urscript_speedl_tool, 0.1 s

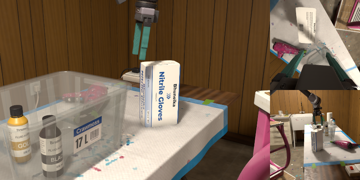R 13 184 965, -13 99 -3, 23 0 -97, 80. Camera 442, 0 30 95, 100 0 0

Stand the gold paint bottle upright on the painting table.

speedl(in_tool([-0.199, 0.109, 0.022, -0.01, -0.12, 0.16]), a=5)
rq_move(13)
